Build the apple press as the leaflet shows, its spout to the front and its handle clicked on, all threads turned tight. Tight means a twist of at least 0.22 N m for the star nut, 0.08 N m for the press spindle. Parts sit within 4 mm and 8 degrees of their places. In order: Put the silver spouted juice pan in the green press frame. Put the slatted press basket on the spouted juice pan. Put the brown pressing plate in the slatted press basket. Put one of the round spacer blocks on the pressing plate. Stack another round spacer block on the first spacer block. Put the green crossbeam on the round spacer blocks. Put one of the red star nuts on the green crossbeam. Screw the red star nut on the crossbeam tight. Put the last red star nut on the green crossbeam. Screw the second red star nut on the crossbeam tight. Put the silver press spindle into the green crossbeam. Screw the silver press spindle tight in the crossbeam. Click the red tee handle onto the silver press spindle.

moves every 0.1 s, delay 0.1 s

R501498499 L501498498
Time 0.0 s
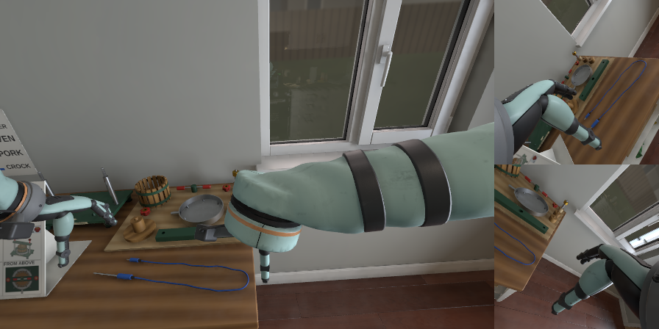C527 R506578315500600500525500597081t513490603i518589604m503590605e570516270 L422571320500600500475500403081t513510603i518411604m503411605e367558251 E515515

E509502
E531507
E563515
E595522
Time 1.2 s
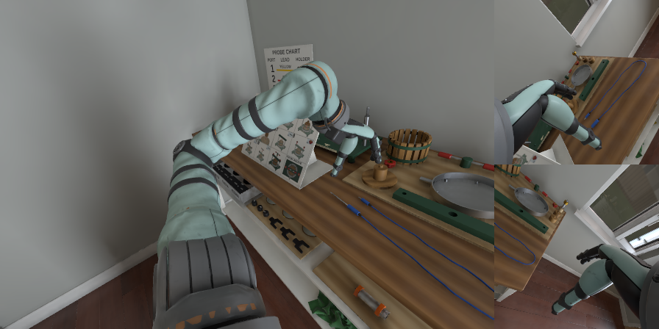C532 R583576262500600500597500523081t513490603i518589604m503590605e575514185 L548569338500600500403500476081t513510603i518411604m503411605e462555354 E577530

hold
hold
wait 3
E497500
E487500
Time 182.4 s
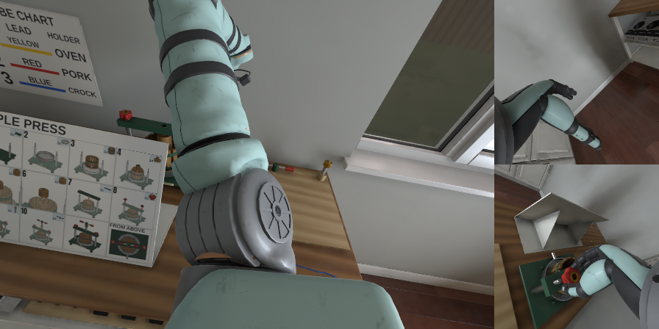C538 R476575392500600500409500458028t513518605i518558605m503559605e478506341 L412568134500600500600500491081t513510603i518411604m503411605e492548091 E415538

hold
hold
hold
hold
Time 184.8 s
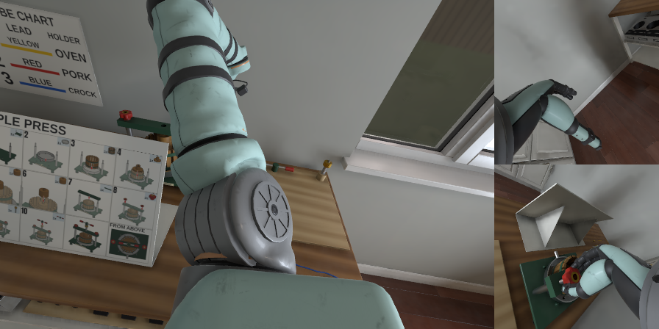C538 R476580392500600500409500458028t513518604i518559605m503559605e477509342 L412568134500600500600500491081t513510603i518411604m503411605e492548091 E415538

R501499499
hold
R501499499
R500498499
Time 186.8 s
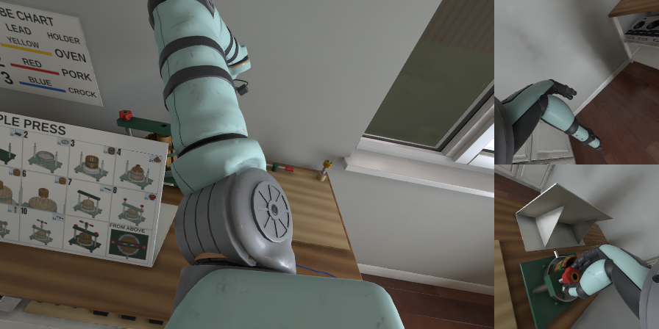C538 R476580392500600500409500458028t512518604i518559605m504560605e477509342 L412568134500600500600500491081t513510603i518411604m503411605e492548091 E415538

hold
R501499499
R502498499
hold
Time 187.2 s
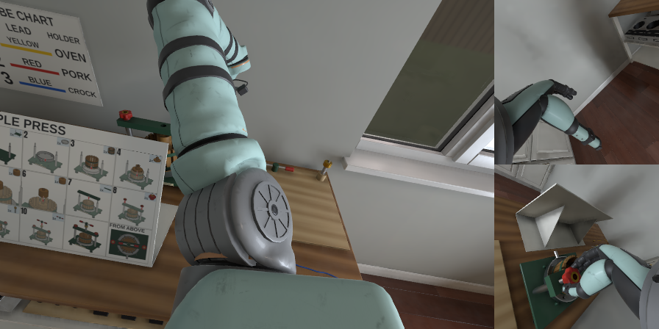C538 R476580392500600500409500458029t512518604i518559605m504560606e477509342 L412568134500600500600500491081t513510603i518411604m503411605e492548091 E415538

R502498499
R502498498
R501499498
R501500499
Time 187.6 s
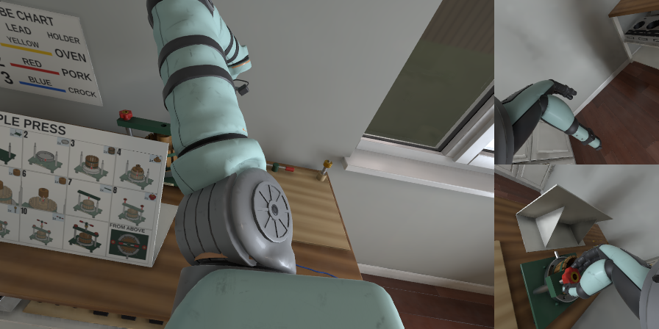C538 R476580392500600500409500458029t512518604i518559605m504560606e477508341 L412567134500600500600500491081t513510603i518411604m503411605e492548090 E415538

R501501499t503517496m500493498
R501501500
R501501500
R501501499
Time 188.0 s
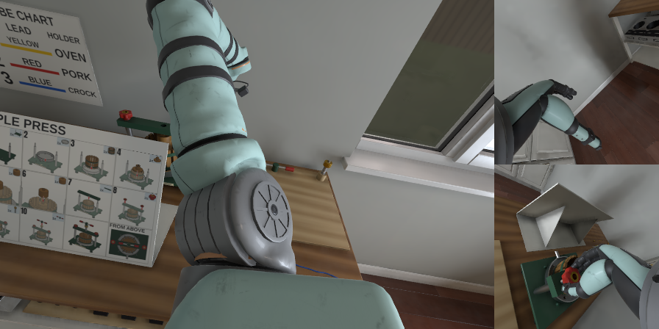C538 R477581392500600500409500458028t514518605i518559605m503559606e477509342 L412567134500600500600500491081t513510603i518411604m503411605e492548090 E415538

hold
R500500499
R501501499500500501500
R501501499
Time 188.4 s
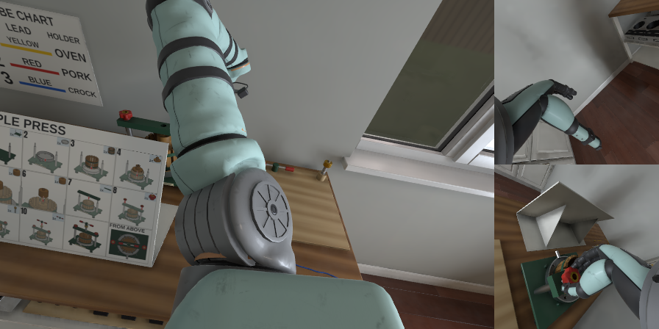C538 R476582391499600500409499458028t514518605i518559605m503559606e477509342 L412567134500600500600500491081t513510603i518411604m503411605e492548090 E415538

R501501499
R501500499
R501500499
R501501499
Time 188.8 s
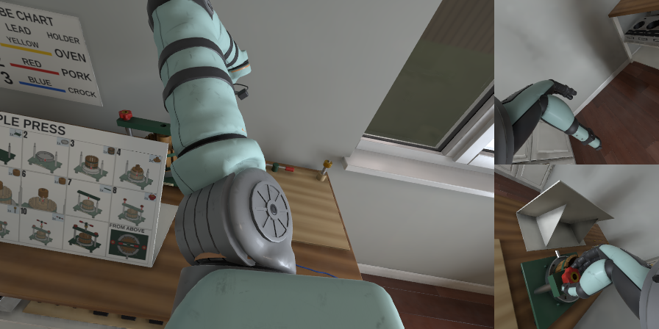C538 R476583392499600500409499458028t514518605i518559605m503559605e477509342 L412568134500600500600500491081t513510603i518411604m503411605e492548091 E415538

hold
R501502500499500500500
hold
hold
R501501500
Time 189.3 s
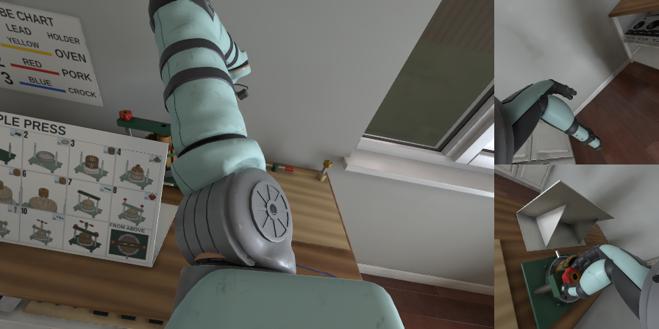C538 R476583392499600499409499458028t513518605i518559605m503559605e477510343 L412568134500600500600500491081t513510603i518411604m503411605e492548091 E415538

Rt500517496m500495499
R501499500
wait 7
R500500500500522500500t501521494i500489497m500493498
R500500500500544500500i500488497
R500500500500551500500
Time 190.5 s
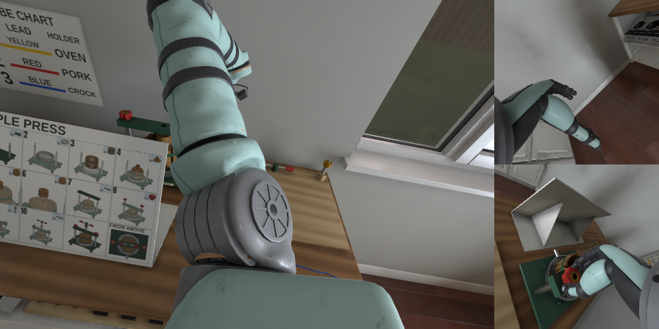C538 R476583392499600499402499480028t513518604i518558605m503559606e473507339 L412567134500600500600500491081t513510603i518411604m503411605e492548091 E415538

R499500501500552500500
R500500501500552500500t502521494
R500500501500552500500
R500500501500552500500e465504468
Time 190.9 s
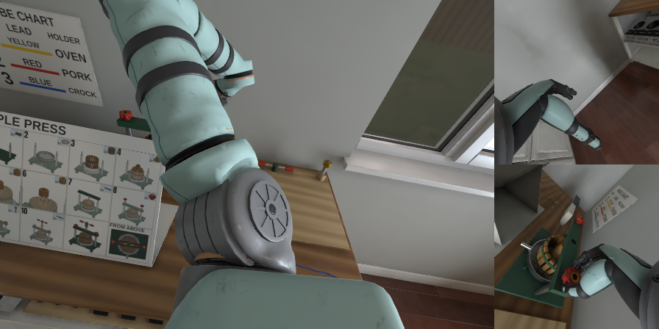C538 R476583392499600500417499556028t512518604i519558605m503559606e460505328 L412568134500600500600500492081t513510603i518411604m503411605e492548091 E415538

R501500501500552499500
R501500501500551499500e465514466
R502500501500551500500
R502501501500549500500
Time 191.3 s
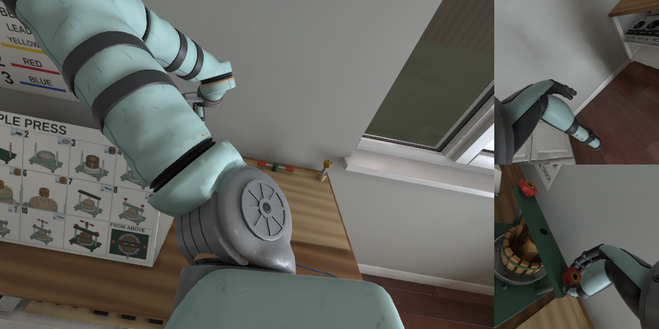C538 R476583392499600500482499598028t512519604i519559605m503560606e447510313 L412568134500600500600500492081t513510603i518411604m503411605e492548091 E415538

R502500501500546499500t503520494m501491497
R502500501500545499500
R502500501500545499500
R502501500500547499500
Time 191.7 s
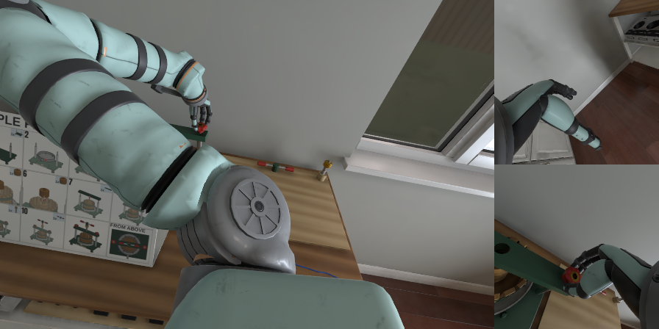C538 R476583393499600501543500590028t513519604i519559605m503560606e439519307 L412568134500600500600500492081t513510603i518411604m503411605e492548091 E415538

R502501500500549499500
R502501500500551499500
R502501500499552500500
R503500500499543500500t501511498i499493499m500495499e514499529
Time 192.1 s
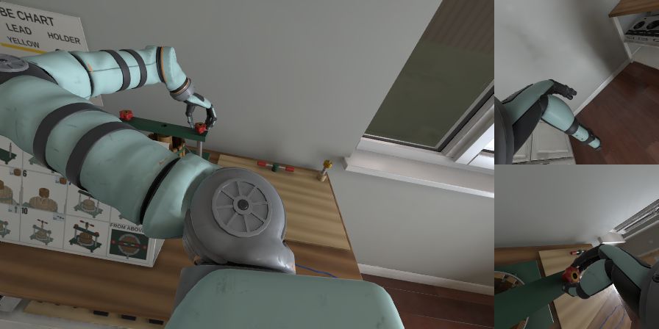C538 R477583393501600501596499527028t513519604i519559605m503560606e436537315 L412568134500600500600500491081t513510603i518411604m503411605e492548091 E415538

R503500499499523499500t500501500i500499500m500499500
R502500499499509500500t500499500i500501500m500501500
Ri500502500m500502500
Rt500499500i500503500m500503500
